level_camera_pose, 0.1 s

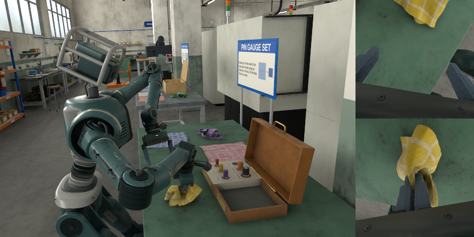R -1 550 1001, -6 90 43, 14 43 -89, 3. L -98 499 1168, 24 88 -40, -88 2 -48, 109. Base. Camera 634, -1 26 97, 100 5 0
R500638500494590543514543411003 L476625542524588460412502452109 B500500500

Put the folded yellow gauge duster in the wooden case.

R502639497494590543514544411000
